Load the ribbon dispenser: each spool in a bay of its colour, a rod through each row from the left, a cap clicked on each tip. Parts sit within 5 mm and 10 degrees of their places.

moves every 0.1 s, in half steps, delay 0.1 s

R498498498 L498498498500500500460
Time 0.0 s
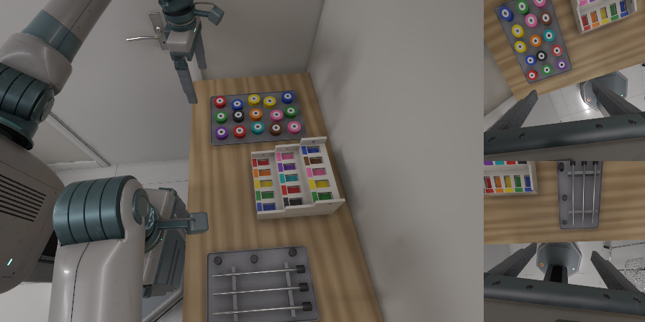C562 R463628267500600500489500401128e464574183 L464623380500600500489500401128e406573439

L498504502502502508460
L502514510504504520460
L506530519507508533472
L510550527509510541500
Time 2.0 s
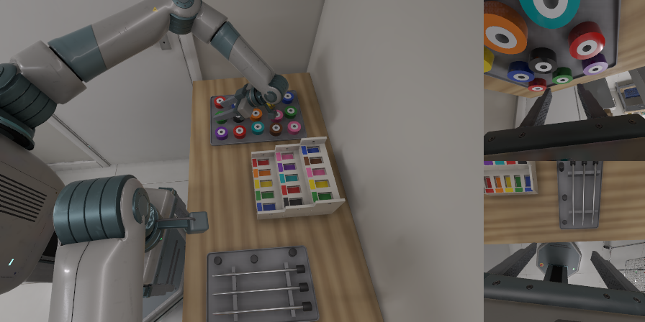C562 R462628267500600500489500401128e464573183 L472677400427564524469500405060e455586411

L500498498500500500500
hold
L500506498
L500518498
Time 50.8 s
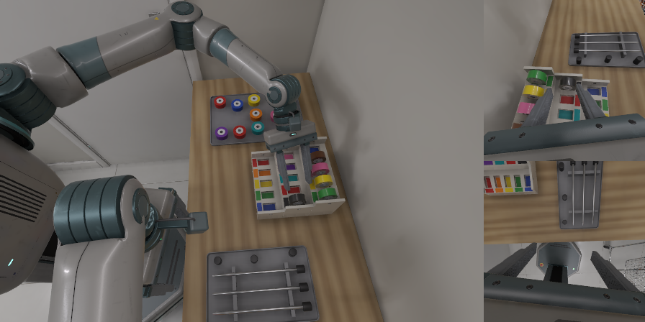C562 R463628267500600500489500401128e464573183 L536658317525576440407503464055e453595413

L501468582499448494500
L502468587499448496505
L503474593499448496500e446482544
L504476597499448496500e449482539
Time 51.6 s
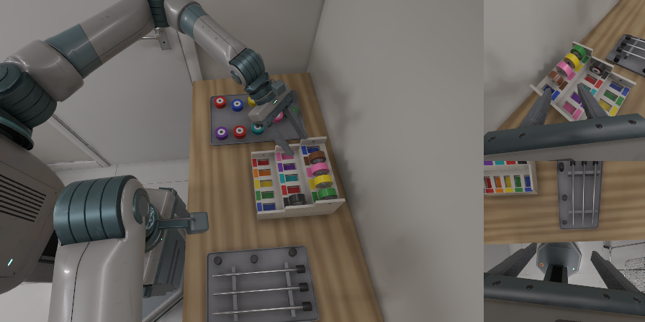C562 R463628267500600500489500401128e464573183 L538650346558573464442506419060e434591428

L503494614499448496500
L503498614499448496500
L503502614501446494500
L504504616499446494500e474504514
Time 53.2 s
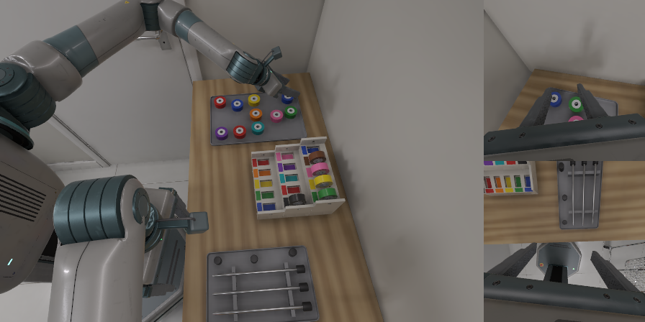C562 R463628267500600500489500401128e464573183 L542662413563566540551503414060e430598430

L501548553499448494500
L499550545499448494500
L499556535499452494500e560532455
L497562525499458496500
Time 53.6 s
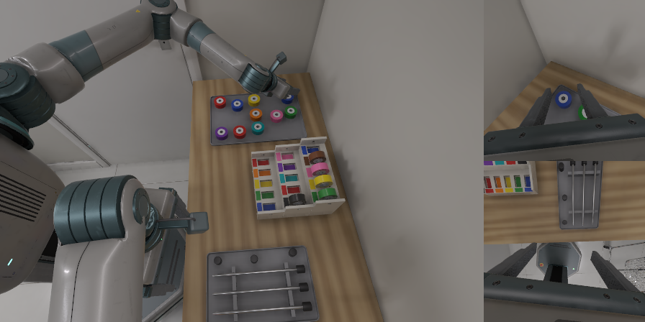C562 R463628267500600500489500401128e464573183 L542670422551565556573501432060e438603425

L497552515502470498500
hold
hold
L498500498
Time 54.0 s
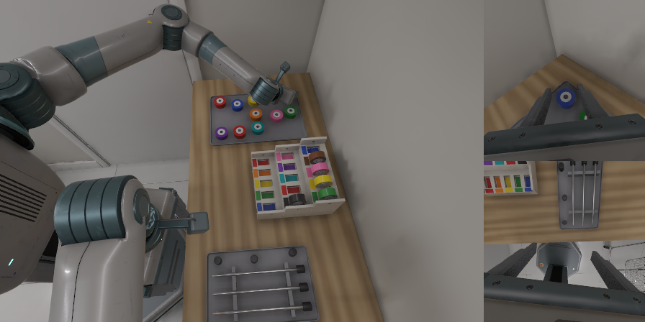C562 R463628267500600500489500401128e464573183 L542678425542564564583500445060e443606420

hold
hold
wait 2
L499496496
L499494496
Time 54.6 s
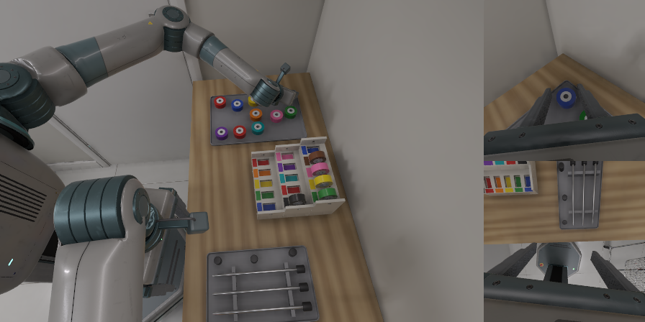C562 R463628267500600500489500401128e464573183 L542678425542564564584500445060e443606420

hold
hold
hold
L498510498
L496524499498500500500
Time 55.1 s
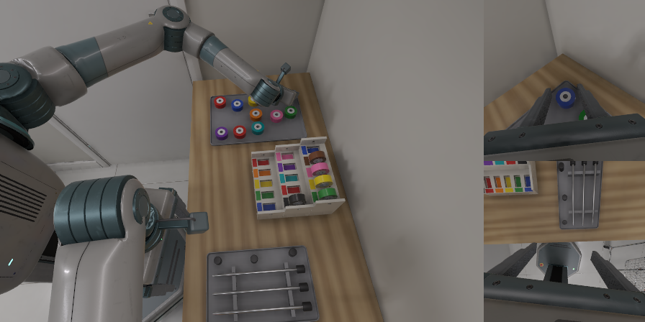C562 R463628267500600500489500401128e464573183 L542678425542564564583500445060e443606420

L496534499
L498536498
L498534498
L498530498
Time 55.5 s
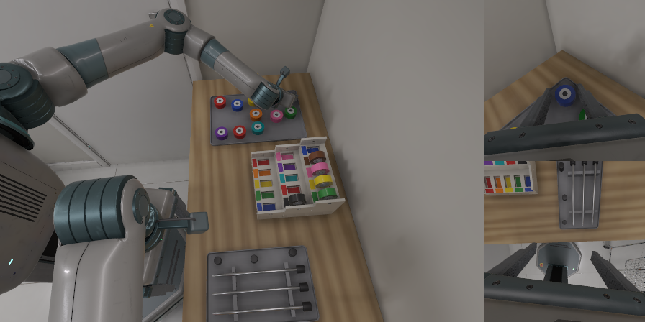C562 R463628267500600500489500401128e464573183 L542683425542565564584500445060e443609419

L498518498
hold
L497502496
hold
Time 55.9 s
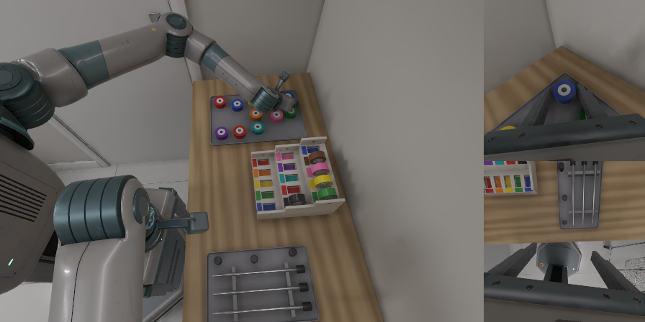C562 R463628267500600500489500401128e464573183 L542687425542565564584500445060e444610419

L498498498500500500485
L498498498
hold
hold
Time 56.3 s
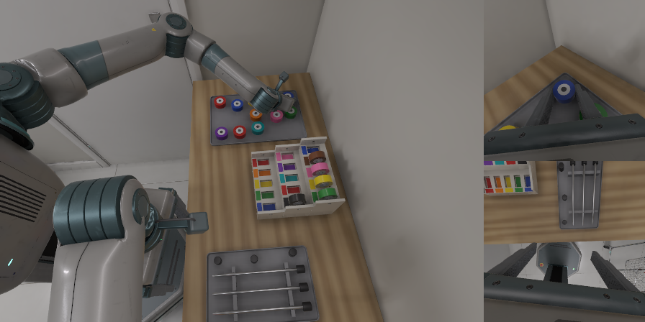C562 R463628267500600500489500401128e464573183 L542687425542565564584500445048e444610419

L499482496500502502500
L500450490502508508496
L501426484505516515500e502460508
L501418477507524523500
L500424471508530531500
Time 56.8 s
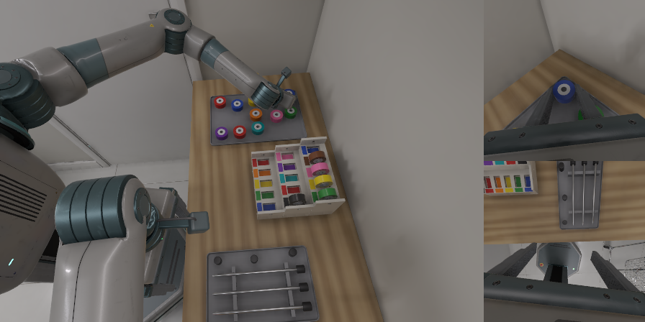C562 R463628267500600500489500401128e464573183 L542679423542566562579506439048e443605420

L502432469509532535500
L502436463510534537500
L504438458510534537500
L504436452510536537500
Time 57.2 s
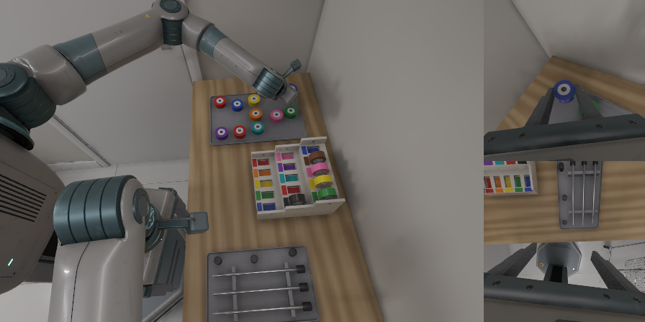C562 R463628267500600500489500401128e464573183 L543668418540571558564524427048e444599420

L504438448510536537500
L505440446510536537500
L505442444510536537500e535460472
L508442439507534535500
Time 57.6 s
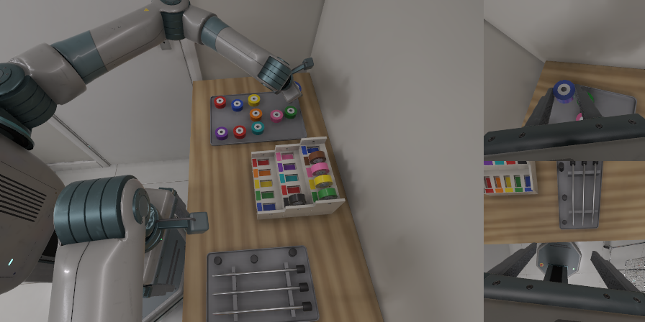C562 R463628267500600500489500401128e464573183 L544659410536576554542539418048e448594418

L507444437507534535500
L507446433507534535500
L506450431510536537500
L506452431510536537500
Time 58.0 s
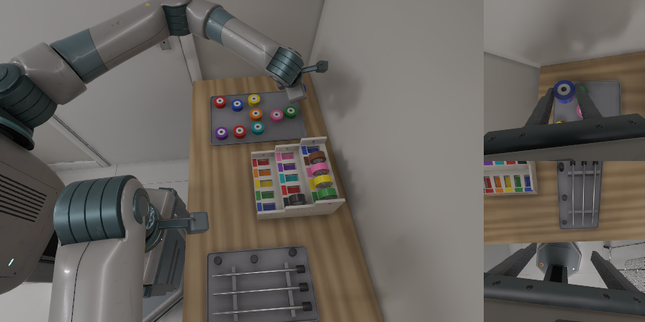C562 R463628267500600500489500401128e464573183 L545651400531580551517549414048e454588412

L506454429510536537500
L506456429510534537500
L507460427510534537500
L507464427510534537500
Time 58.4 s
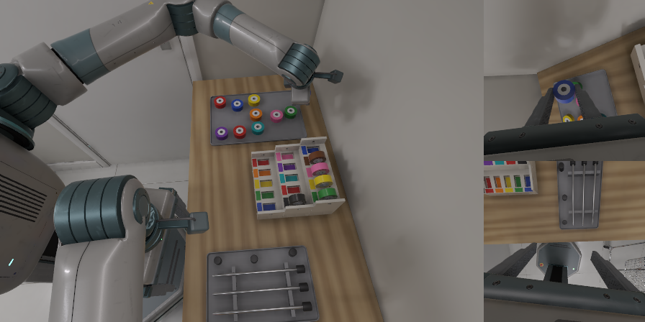C562 R463628267500600500489500401128e464573183 L547645389524583550489554416048e461583404

L507466427509536535500
L507470427509536535500e547474429
L506474429509536535500e544474428
L506478431509536535500
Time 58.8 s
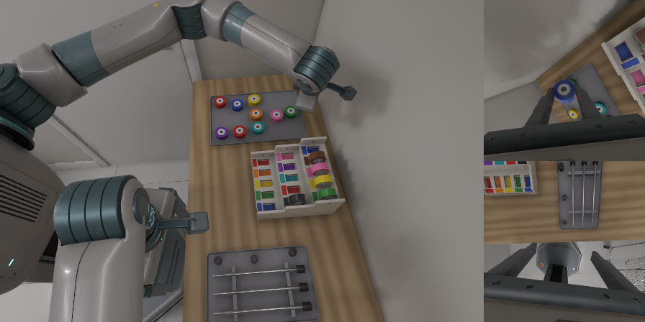C562 R463628267500600500489500401128e464573183 L548640377517584551463553424048e468579394

L506482431510536537500
L507488433510536537500
L507492435510536537500
L505498438509536535500
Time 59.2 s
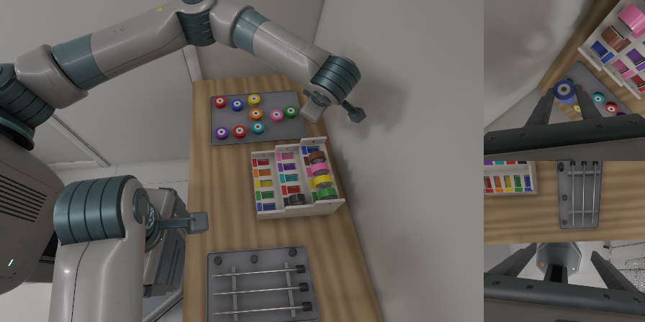C562 R463628267500600500489500401128e464573183 L550638367510585552438547437048e474577382

L504502440509536535500
L504508442509536535500
L505514446509536535500
L504520450509536535500
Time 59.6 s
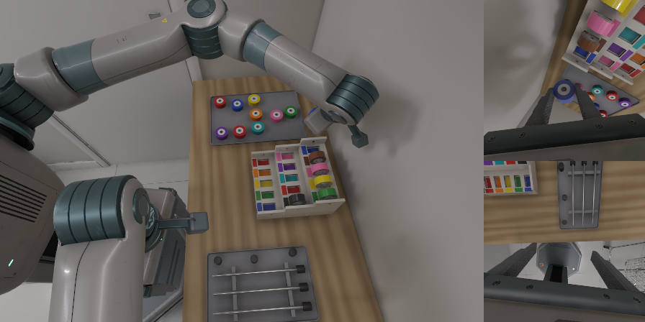C562 R463628267500600500489500401128e464573183 L551639358504583555419535453048e478577370

L503526454509536535500
L502532459509536535500
L501538465510534537500
L500544469510534537500
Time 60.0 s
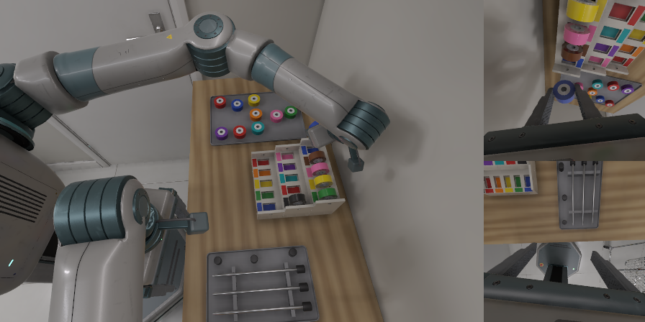C562 R463628266500600500489500401128e464573183 L552645351499581559406520472048e482581359

L501552475510536537500
L500556480508532531500
L499560486506524521500e510540449
L498550492504514511500
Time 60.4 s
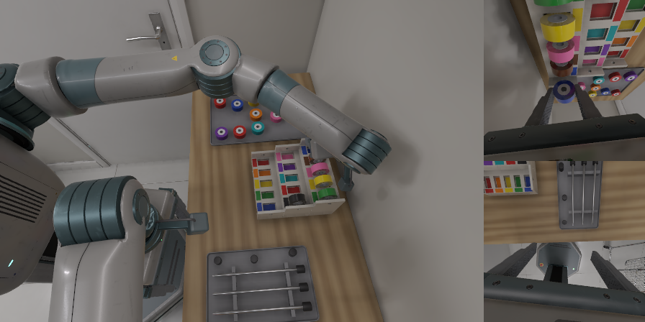C562 R463628266500600500489500401128e464573183 L552654348495577564401503489048e483587350

L497532496
hold
hold
L496498499498500500500
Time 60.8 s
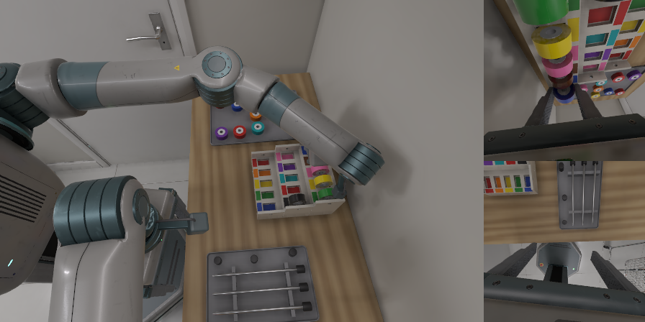C562 R463628266500600500489500401128e464573183 L552658347496576564400501492048e484589348

hold
hold
hold
L499498504
L501502506500502502500
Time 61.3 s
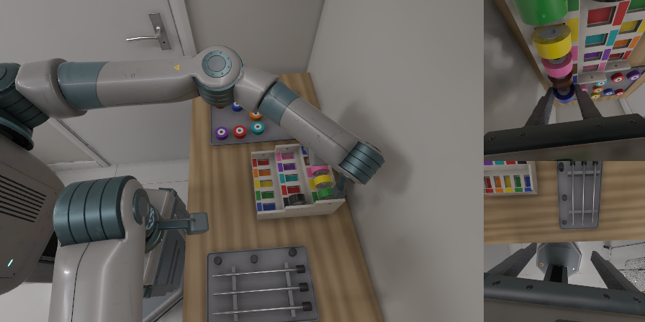C562 R463628266500600500489500401128e464573183 L552658347495577564400500492048e484589348

L501506506
L499510504
L498512502
L496512501
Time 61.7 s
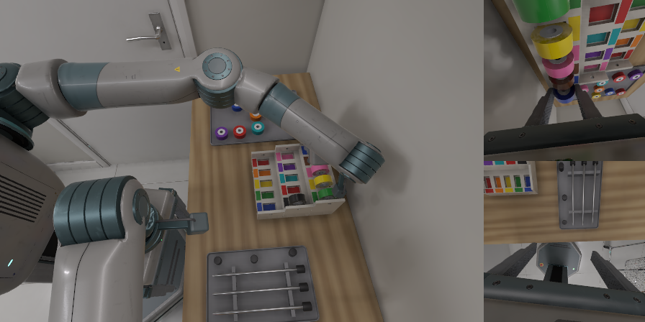C562 R463628266500600500489500401128e464573183 L553660348495577564400499493048e484590348

L496514501
L496512499
hold
hold
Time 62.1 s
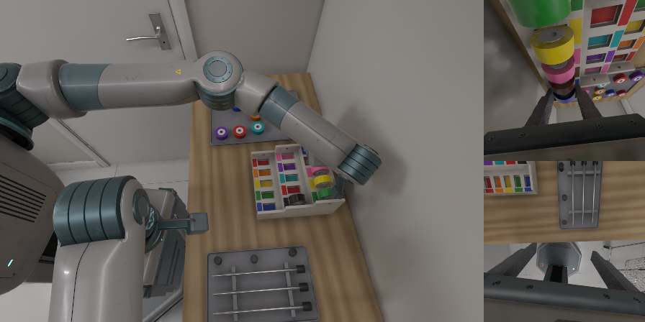C562 R463628266500600500489500401128e464573183 L553662348495577564400499493048e484592348

hold
L496498501
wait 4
L496498501
hold
hold
L496498501500500500510
L496498501500500500507
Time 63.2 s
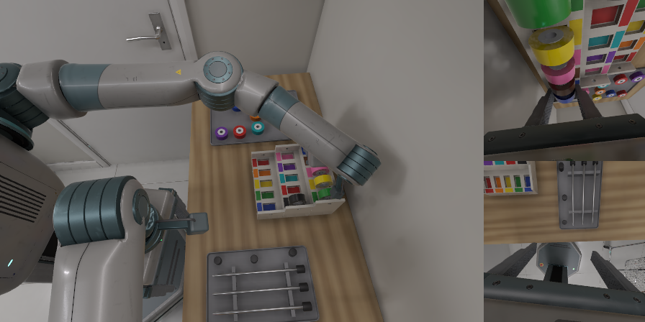C562 R463628266500600500489500401128e464573183 L553662348495577564400499493051e484592348

hold
L496498499
L494476499
L491436498502502500500
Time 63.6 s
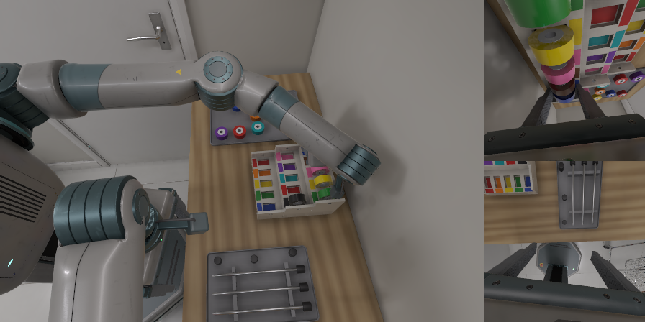C562 R463628266500600500489500401128e464573183 L552662348495577564400499493055e484592348

L484398503502510498500
L474378512504522497500e487406564
L457386529505534497505e475392595
L438414547507540496500e461402618
